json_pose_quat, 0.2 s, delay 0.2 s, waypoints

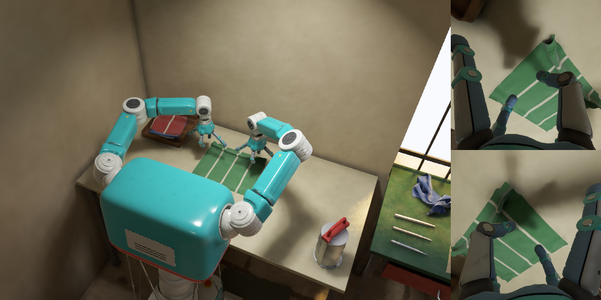R 533 -137 105, 5 -1 -100, -100 -1 -5, 46, tips 0 -30 123, 96 0 108, 0 30 123, -93 0 112. L 531 111 104, 4 -1 -100, 100 -1 4, 47, tips 0 30 123, 95 0 110, 0 -30 123, -96 0 108. Base. Camera -716 -554 1460, 64 29 -71, 41 -91 0
{"right": {"position": [0.533, -0.137, 0.105], "rotation": [0.014, -0.709, 0.705, -0.019], "gripper": 0.046, "thumb": [0.000, -0.030, 0.123], "index": [0.096, 0.000, 0.108], "middle": [0.000, 0.030, 0.123], "ring": [-0.093, 0.000, 0.112]}, "left": {"position": [0.531, 0.111, 0.104], "rotation": [0.017, 0.709, 0.705, 0.012], "gripper": 0.047, "thumb": [0.000, 0.030, 0.123], "index": [0.095, 0.000, 0.110], "middle": [0.000, -0.030, 0.123], "ring": [-0.096, 0.000, 0.108]}, "base": [0.000, 0.000, 0.000]}

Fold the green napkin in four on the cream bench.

{"right": {"position": [0.508, -0.139, 0.108], "rotation": [0.001, -0.706, 0.708, -0.009], "index": [0.095, 0.000, 0.109], "ring": [-0.095, 0.000, 0.109]}, "left": {"position": [0.506, 0.113, 0.107], "rotation": [0.002, 0.709, 0.705, 0.000], "thumb": [0.000, 0.031, 0.123], "index": [0.097, 0.000, 0.108], "ring": [-0.096, 0.000, 0.109]}}
